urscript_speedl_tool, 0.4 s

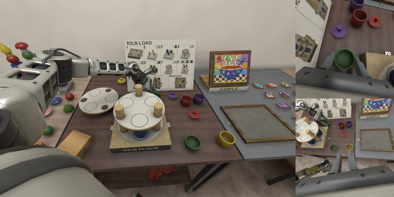R 330 195 134, -21 77 61, 95 1 32, 19. L 48 440 498, 60 80 -2, -3 0 -100, 57. Base. Head 32 43. Camera 470, 0 68 74, 100 0 0

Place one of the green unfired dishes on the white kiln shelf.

speedl(in_tool([0.000, 0.000, 0.000, 0.00, 0.00, 0.00]), a=5) # right
rq_move(210) # right
speedl(in_tool([0.009, 0.000, -0.011, 0.00, 0.01, 0.00]), a=5) # left
rq_move(133) # left
set_base([0.000, 0.000, 0.000])
set_head([0.00, 0.00])
